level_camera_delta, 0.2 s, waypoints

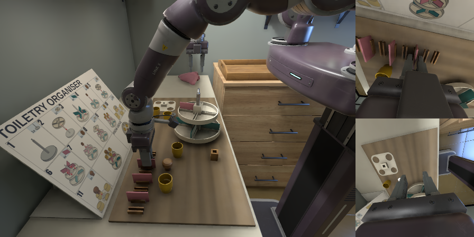R 82 240 834, 0 100 0, 100 0 -4, 42. L -105 404 410, 0 100 0, 4 0 100, 15. Base. Camera 449, -1 52 85, 100 2 0

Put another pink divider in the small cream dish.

R500500500500500500500 L501500500500501500485 B501501500
